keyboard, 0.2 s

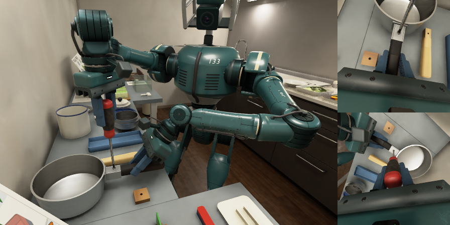R -150 204 417, 1 100 0, -42 1 -91, 29. L -90 372 434, -63 74 -22, -33 -1 94, 27. Base. Camera 1280, 1 40 92, 100 -3 0

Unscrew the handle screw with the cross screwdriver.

R> d1 r1 s2 q25 x28 L> x27
